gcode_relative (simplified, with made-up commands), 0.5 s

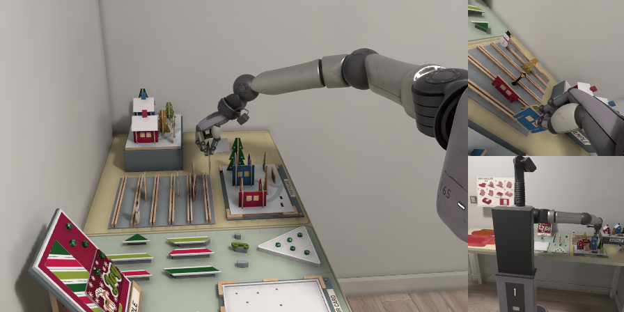R 454 -584 94, 0 0 -100, 98 -18 1, 0, tips 12 33 105, 21 43 106, 6 45 105, -9 35 48. Base. Camera 511 542 614, -10 -90 -43, -99 11 1

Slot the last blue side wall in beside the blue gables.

G91 G1 X-23.1 Y0.1 Z32.1 A-0.2 B-0.7 C-20.3 S0.4
M100 (ring) 0.0 0.9 -1.3
